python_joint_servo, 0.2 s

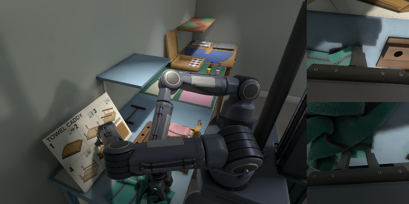R joints -29 92 30 78 -50 52 84, 267 202 17, -27 0 -96, 0 -100 0, 37. L joints 27 85 49 70 -77 77 40, 520 157 17, -23 0 -97, -1 -100 0, 0. Torso joints 592. Base. Camera 125 654 794, 34 -77 -54, -91 -41 0
right.servo_j([-0.512, 1.614, 0.532, 1.357, -0.873, 0.900, 1.465])
right.gripper.move(0.037)
left.servo_j([0.463, 1.488, 0.855, 1.220, -1.340, 1.340, 0.699])
left.gripper.move(0.000)
torso.move(0.592)
base.move(0.000, 0.000, 0.000)

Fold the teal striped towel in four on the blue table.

right.servo_j([-0.511, 1.617, 0.529, 1.357, -0.876, 0.896, 1.465])
left.servo_j([0.445, 1.509, 0.869, 1.168, -1.345, 1.356, 0.676])
torso.move(0.591)
